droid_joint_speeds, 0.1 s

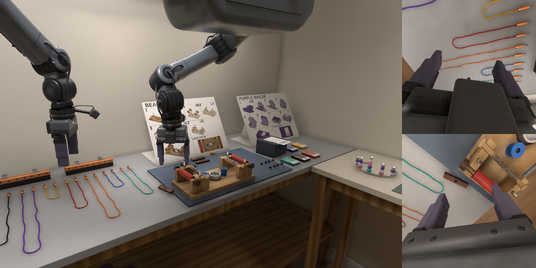R joints 60 2 -112 93 -72 -31 43, 261 18 122, 1 -5 -100, -64 -77 4, 77. L joints 85 51 -130 103 -47 -12 -156, 390 324 160, 0 0 -100, 91 -41 0, 94. Torso joints 776. Base. Camera -459 417 457, 78 -56 -28, -57 -82 2

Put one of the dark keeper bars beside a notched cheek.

[-0.09, -0.09, 0.10, -0.28, -0.06, 0.04, 0.53, 0.14, -0.01, 0.00, 0.00, 0.00, 0.01, 0.00, 0.00, 0.00, 0.002, 0.000, 0.000, 0.00]
